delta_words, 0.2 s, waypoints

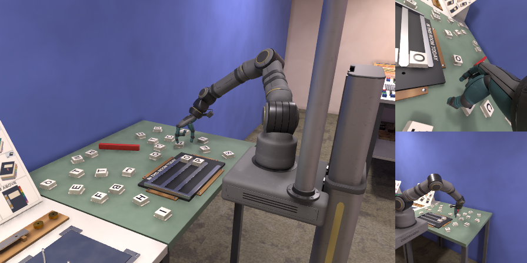R -41 533 1291, 3 99 -11, -97 0 -23, 31, tips 13 9 104, 13 69 106, 5 36 62. Base. Camera 587, 1 35 93, 100 -3 0

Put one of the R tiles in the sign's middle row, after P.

R left 20 down 13 away 50 tipaway 5 cw 18 tipleft 1t499499500i500500500m500500500 B500500500
